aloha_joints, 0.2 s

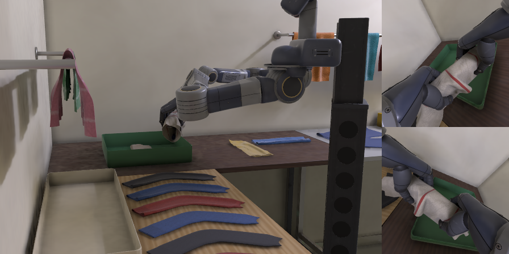R joints 44 85 -86 99 72 -55 41, 533 -74 154, -3 23 -97, 93 37 6, 17, tips 18 34 123, 20 70 125, 4 62 123, -12 62 122, -28 64 110. L joints 32 82 -84 104 51 -71 73, 518 24 155, 4 -22 -97, -99 11 -6, 20, tips 16 -27 125, 21 -69 126, 4 -56 125, -12 -55 121, -28 -58 109. Torso joints 487. Base. Camera -51 1545 468, 31 -93 -19, -95 -31 0
[0.559, 1.436, -1.464, 1.822, 0.884, -1.240, 1.267, 0.21, 0.016, -0.027, 0.125, 0.021, -0.069, 0.126, 0.004, -0.056, 0.125, -0.012, -0.055, 0.121, -0.028, -0.058, 0.109, 0.772, 1.487, -1.497, 1.734, 1.248, -0.960, 0.713, 0.18, 0.018, 0.034, 0.123, 0.020, 0.070, 0.125, 0.004, 0.062, 0.123, -0.012, 0.062, 0.122, -0.028, 0.064, 0.110, 0.487, 0.000, 0.000, 0.000]

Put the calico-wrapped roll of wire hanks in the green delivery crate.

[0.561, 1.437, -1.462, 1.823, 0.887, -1.240, 1.264, 0.05, 0.015, -0.031, 0.124, 0.021, -0.066, 0.125, 0.004, -0.056, 0.125, -0.012, -0.055, 0.121, -0.028, -0.057, 0.109, 0.774, 1.487, -1.496, 1.735, 1.252, -0.959, 0.706, 0.02, 0.017, 0.049, 0.118, 0.020, 0.057, 0.122, 0.004, 0.062, 0.123, -0.012, 0.062, 0.122, -0.028, 0.064, 0.110, 0.487, 0.001, 0.000, 0.003]
